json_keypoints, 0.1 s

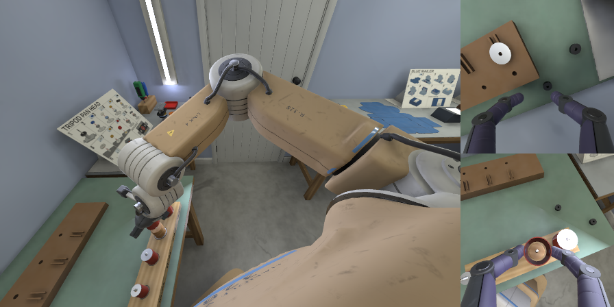R 389 27 157, 42 27 -87, 54 -84 0, 34, tips 0 -25 146, 0 25 146. L 394 505 95, 7 4 -100, -54 84 0, 40, tips 0 29 146, 0 -28 146. Base. Camera 83 -46 611, 58 -44 -69, -60 -80 0
{"right": {"points": [338.2, -4.9, 260.9, 374.2, 49.8, 156.8, 403.3, 4.5, 157.0], "thumb": [0.0, -25.2, 145.9], "index": [0.0, 25.3, 146.2]}, "left": {"points": [385.8, 499.7, 214.9, 378.0, 530.3, 95.2, 410.3, 479.3, 95.3], "thumb": [0.0, 28.7, 146.3], "index": [0.0, -28.3, 146.3]}, "base": [0.0, 0.0, 0.000]}

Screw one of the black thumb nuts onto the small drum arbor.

{"right": {"points": [338.4, -5.0, 260.8, 378.3, 43.6, 156.7, 399.6, 10.3, 156.8], "thumb": [0.0, -16.6, 143.7], "index": [0.0, 12.6, 142.5]}, "left": {"points": [390.7, 528.3, 188.6, 379.2, 559.3, 69.3, 419.2, 513.0, 69.1], "thumb": [0.0, 29.0, 146.3], "index": [0.0, -28.2, 146.1]}, "base": [-0.1, 0.1, 0.000]}
